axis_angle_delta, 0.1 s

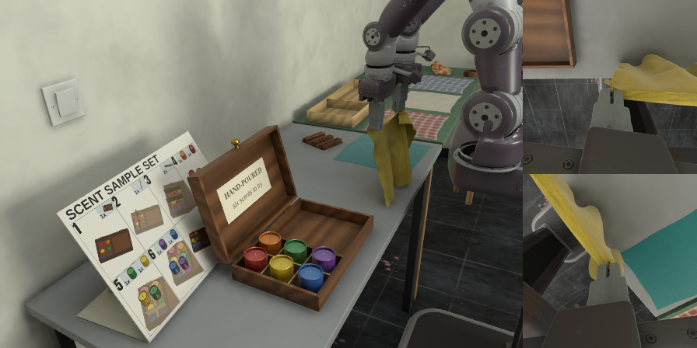R 315 -44 253, 0 2 -100, 89 -45 -1, 2. L 325 122 253, 0 -2 -100, -19 -98 2, 2. Base. Camera 10 1146 650, 49 -75 -45, -85 -52 -6

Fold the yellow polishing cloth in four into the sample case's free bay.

right position: 2.8 -0.2 -2.6; rotation: -0.56 -0.37 0.74 0.7; gripper: 0.0
left position: 2.8 -0.1 -2.5; rotation: 0.58 -0.81 0.10 0.4; gripper: 0.4
base: 0.0 0.0 0.0
